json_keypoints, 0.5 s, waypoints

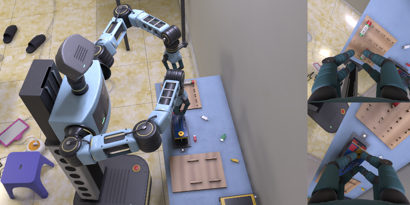R 430 106 109, 6 -5 -100, 66 76 0, 6, tips 18 -11 131, 19 12 131, -19 4 130, -19 -5 130. L 385 324 151, 0 -1 -100, 70 -71 1, 17, tips 19 17 131, 19 -17 131, -19 -17 130, -19 17 131. Base. Camera 531 -813 1411, -14 59 -80, 99 11 -9
{"right": {"points": [422.8, 112.7, 228.6, 421.3, 96.6, 109.0, 438.6, 116.4, 109.0], "thumb": [18.3, -10.8, 130.9], "index": [18.6, 11.7, 130.8], "middle": [-18.6, 4.3, 129.6], "ring": [-18.6, -4.9, 129.5]}, "left": {"points": [385.0, 324.4, 271.0, 398.4, 310.2, 151.1, 372.2, 337.0, 150.9], "thumb": [18.5, 16.9, 130.9], "index": [18.6, -16.8, 130.7], "middle": [-18.6, -17.1, 130.4], "ring": [-18.6, 17.0, 130.5]}, "base": [0.0, 0.0, 0.000]}

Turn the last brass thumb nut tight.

{"right": {"points": [413.8, 111.8, 225.8, 400.7, 106.2, 106.2, 419.1, 98.4, 106.3], "thumb": [18.5, 20.2, 110.9], "index": [18.6, -31.2, 96.7], "middle": [-18.6, -32.7, 96.4], "ring": [-18.6, 32.2, 97.1]}, "left": {"points": [385.6, 325.9, 270.7, 398.7, 310.8, 150.9, 372.5, 337.4, 150.5], "thumb": [18.5, 16.9, 130.8], "index": [18.6, -17.4, 130.7], "middle": [-18.6, -16.0, 130.3], "ring": [-18.6, 16.3, 130.4]}, "base": [-0.3, 0.4, 0.000]}
